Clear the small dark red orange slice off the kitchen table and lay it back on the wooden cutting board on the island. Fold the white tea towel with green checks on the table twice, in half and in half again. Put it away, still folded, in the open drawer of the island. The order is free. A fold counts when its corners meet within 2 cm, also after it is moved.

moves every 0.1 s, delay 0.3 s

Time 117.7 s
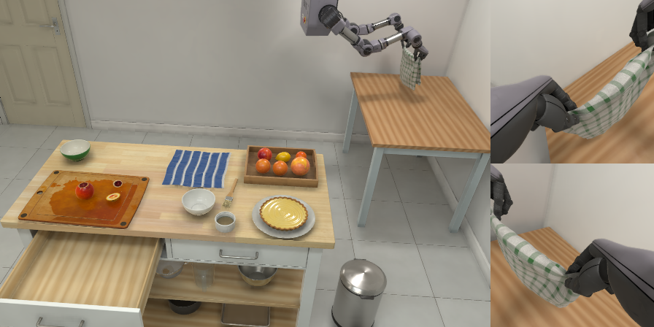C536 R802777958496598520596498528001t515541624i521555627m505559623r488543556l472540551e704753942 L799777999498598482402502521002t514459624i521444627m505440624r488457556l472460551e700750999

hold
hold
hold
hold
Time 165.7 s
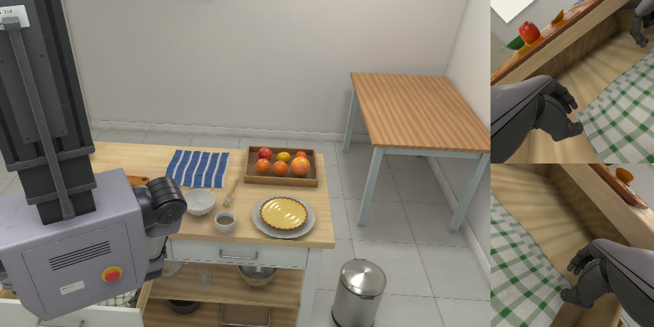C536 R389856555502599488461512592036t515521624i523572626m505573625r489540566l473538559e427764476 L320848540507600501492501400026t515474625i522432626m505432626r489460566l473462560e343754457

R506485494504491503500
R503489497
R501496499501498501500
hold
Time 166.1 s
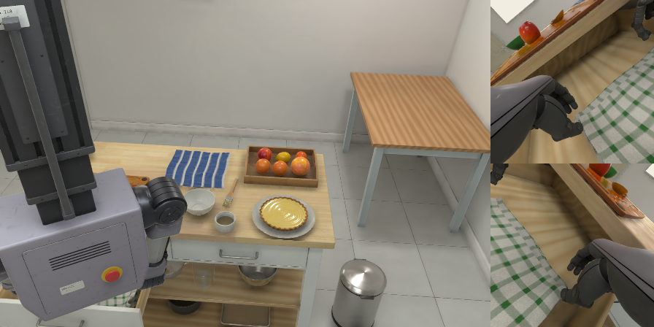C536 R391850554500600492452507587036t515521624i523572626m505572625r489540566l473538560e432766469 L320848540507600500492501400026t515474625i522432626m505432626r489460566l473462560e343754457

R500500500
R500499498
R501497491498498501500
R504494482496497503500
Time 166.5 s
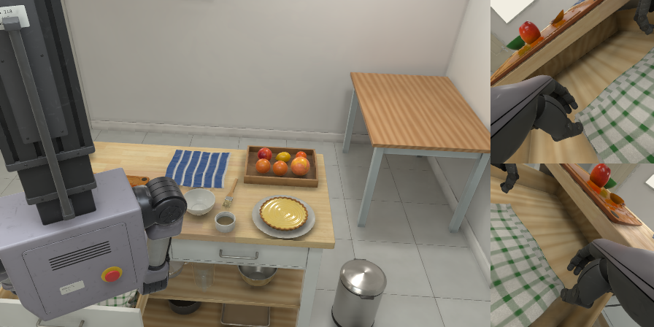C536 R392848553499600494449504586036t515521624i523572626m505572625r489540566l473538560e433766468 L320848540507600501492501400026t515474625i522432626m505432626r489460566l473462560e343754457

R506490472494495505500
R507486464492493507500
R507484460491492508500
R508484460491492508500
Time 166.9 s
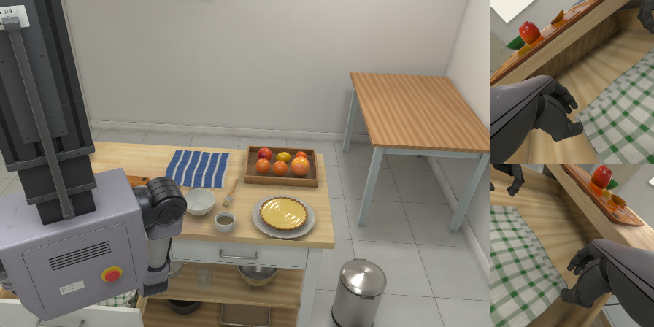C536 R392846548496599490446506584036t515522624i523572626m505572625r489540566l473538560e435767462 L320848540507600500492501400026t515474625i522432626m505432626r489460566l473462560e343754457

R508484460491493508500
R508484460491493508500
R508484459491492508500
R507486461491492508500
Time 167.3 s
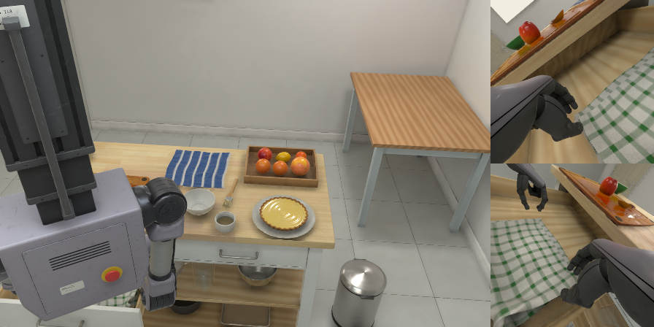C536 R395840532487597478437509577036t515522624i523572626m505572625r489540566l473538560e443767450 L320848540507600500492501400026t515474625i522432626m505432626r489460566l473462560e343754457

R506488468492494507500
R504491476494495505500
R502495487496497503500
R501499495498499501500
